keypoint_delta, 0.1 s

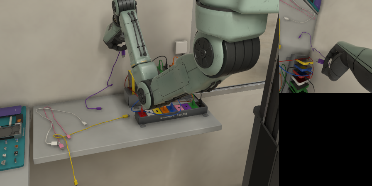R -69 485 1311, 44 77 46, -87 25 42, 0, tips 22 49 128, 25 62 131, 8 54 75, -14 52 67. Camera 1612, 0 47 88, 100 1 0

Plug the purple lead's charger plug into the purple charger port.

R550517494519482505522481511t505528479i507473477m500501500r500501499
